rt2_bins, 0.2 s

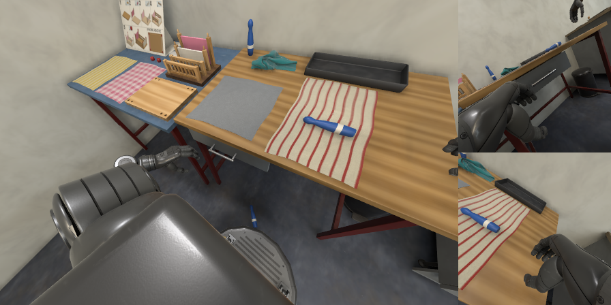R 537 -184 915, -3 17 -99, 99 17 0, 42, tips 15 18 124, 21 75 126, 4 75 126, -12 76 122, -27 78 109. L 229 415 699, 43 -36 -83, -83 22 -52, 60, tips 15 -9 124, 21 -84 125, 4 -84 125, -13 -85 122, -28 -86 109. Base. Head 40 49. Camera 136 50 1240, 35 42 -84, 64 -76 -11

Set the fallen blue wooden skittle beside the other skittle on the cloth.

0 128 128 128 128 128 128 143 128 128 128 128 128 128 128 128 128 128 128 128 128 128 128 128 123 92 138 134 126 95 128 128 128 128 128 128 128 128 128 128 128 128 128 128 128 128 128 128 128 128
